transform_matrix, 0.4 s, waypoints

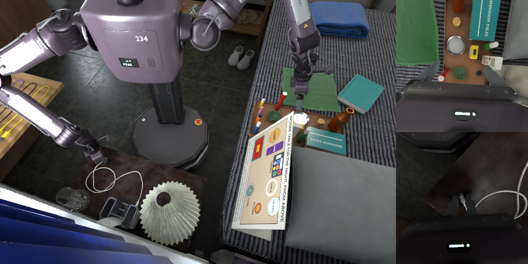R 303 -268 13, 0 0 -100, 80 60 0, 19. L 66 655 253, 7 28 -96, 97 -26 0, 110. Base. Camera 697 243 973, -51 -4 -86, -5 100 -1
right matrix: -0.603 0.798 -0.005 0.303 0.798 0.603 0.001 -0.268 0.003 -0.004 -1.000 0.013; gripper: 0.019
left matrix: 0.249 0.966 0.073 0.066 0.924 -0.259 0.282 0.655 0.291 -0.002 -0.957 0.253; gripper: 0.110
base: 0.000 0.000 0.000

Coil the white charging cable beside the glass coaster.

right matrix: -0.604 0.797 -0.001 0.303 0.797 0.604 0.005 -0.268 0.004 0.002 -1.000 0.013; gripper: 0.000
left matrix: 0.248 0.966 0.067 0.066 0.925 -0.257 0.278 0.654 0.286 -0.007 -0.958 0.253
